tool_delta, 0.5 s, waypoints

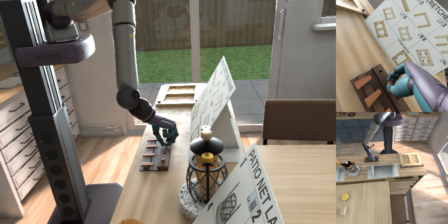R -48 515 852, 0 100 0, 94 0 35, 6, tips 15 38 124, 24 58 125, 6 59 125, -9 41 57, -22 41 52. Base. Camera 552, -3 42 91, 100 7 0

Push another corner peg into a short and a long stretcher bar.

R504502472500500500494t501513496i499494498m500494498r499503499l500501500 B500500500
